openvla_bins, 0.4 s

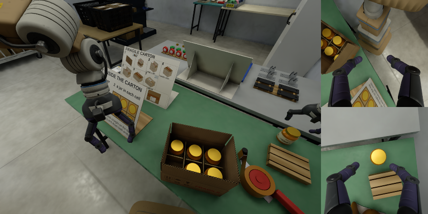R 622 77 588, 25 46 85, 67 55 -50, 74, tips 0 -45 146, 0 45 146. L -127 104 380, 17 91 38, -91 29 -28, 60, tips 0 38 146, 0 -38 147. Base. Camera 628, 0 -69 -72

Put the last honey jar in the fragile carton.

149 138 143 134 114 98 151 128 128 128 128 128 128 128 128 128 128 128 128 122 128 128 128 128 128 128 128 128 128
